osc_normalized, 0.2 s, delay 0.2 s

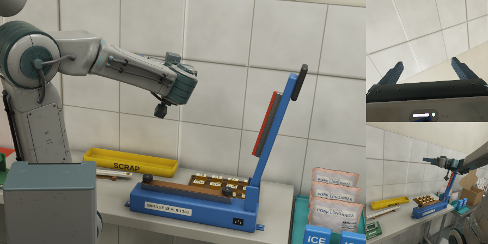R 403 -222 1250, 100 3 -7, -2 98 20, 110. Base. Camera -885 -93 1602, 92 -13 -36, -12 -99 5

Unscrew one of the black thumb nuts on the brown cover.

[0.001, 0.003, -0.015, -0.003, 0.015, 0.000, -1.00, 0.000, 0.000, 0.000]
